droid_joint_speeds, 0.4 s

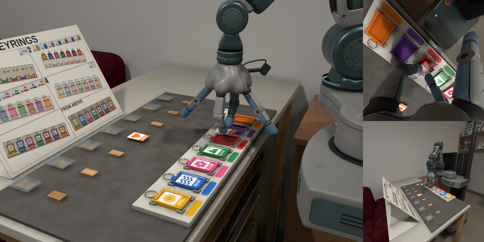R joints 65 -86 4 135 0 40 -69, 381 -58 906, 0 0 -100, 2 100 0, 15, tips 0 -17 158, 117 0 145, 0 17 158, -117 0 145. Torso joints 592. Camera 106 743 1276, 41 -82 -39, -89 -45 0

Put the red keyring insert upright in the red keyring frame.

[0.00, 0.00, 0.01, 0.01, 0.00, -0.01, -0.02, 1.00, 0.000, 0.000, 0.000, 0.000, 0.000, 0.000, 0.000, 0.000, 0.000, 0.000, 0.000, 0.000, 0.000]
